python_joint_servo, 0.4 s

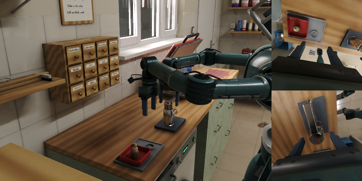R joints 91 8 -89 72 -90 90 -20, 511 7 152, 0 0 -100, -99 12 0, 80. L joints 94 42 -88 83 -87 95 -146, 532 241 194, 0 -1 -100, -12 -99 1, 70. Torso joints 478. Base. Camera 177 1167 608, 39 -87 -31, -91 -41 -2
right.servo_j([1.580, 0.145, -1.561, 1.256, -1.567, 1.579, -0.343])
right.gripper.move(0.080)
left.servo_j([1.649, 0.738, -1.531, 1.446, -1.519, 1.660, -2.554])
left.gripper.move(0.070)
torso.move(0.478)
base.move(0.000, 0.000, 0.000)

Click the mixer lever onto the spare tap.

right.servo_j([1.682, 0.236, -1.494, 1.326, -1.490, 1.690, -0.354])
right.gripper.move(0.110)
left.servo_j([1.649, 0.736, -1.532, 1.444, -1.520, 1.661, -2.553])
